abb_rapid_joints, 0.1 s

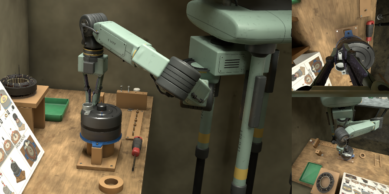R joints -58 113 64 120 57 99 54, 576 -61 182, 0 0 -100, -84 55 0, 13. Torso joints 599. Base. Camera 954 1372 768, -34 -87 -36, -94 34 6
MoveAbsJ [-57.8,113.0,64.1,119.5,57.1,99.1,53.6], vmax, fine, tool0;
g_MoveTo 13.0;
Set_torso [598.8];
Set_base [0.0,0.0,0.0];

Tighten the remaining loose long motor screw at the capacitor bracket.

MoveAbsJ [-58.1,114.3,65.0,119.0,56.6,98.0,25.5], vmax, fine, tool0;
g_MoveTo 13.2;
Set_torso [597.8];
Set_base [-0.1,0.0,0.0];
